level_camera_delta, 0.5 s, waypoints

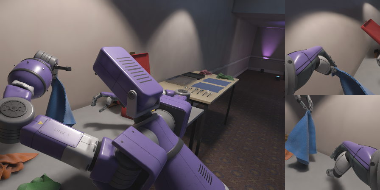R -226 455 1089, -57 78 -27, -82 -48 32, 40, tips 15 19 124, 21 74 126, 4 75 126, -13 75 121. L -398 246 933, -19 82 54, 26 58 -77, 0, tips 15 -39 125, 22 -53 126, 4 -50 127, -12 -47 122. Base. Camera 604, 3 31 95, 100 -9 0

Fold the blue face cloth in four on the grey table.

R505501492479505499499t500500500m500500500r500500500 L512497487500524499500t507452469i497528484m502517490r500500500 B500500500
